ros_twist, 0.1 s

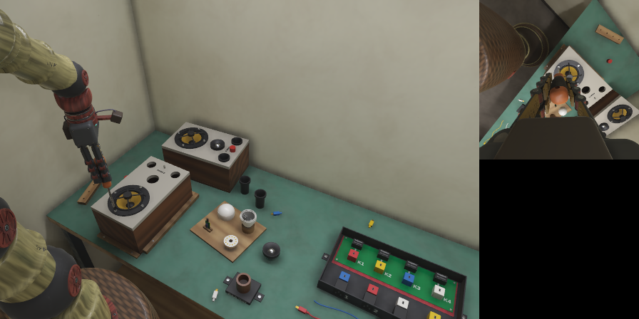R 326 251 300, 2 0 -100, 64 77 1, 31. Base. Camera -30 -477 954, 61 45 -65, 59 -81 0

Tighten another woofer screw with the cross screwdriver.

twist: {linear: {x: 0.005, y: -0.007, z: -0.035}, angular: {x: 0.00, y: 0.00, z: 0.00}}
gripper: {position: 0.001}
cmd_vel: {linear: {x: 0.000, y: 0.000}, angular: {z: 0.00}}
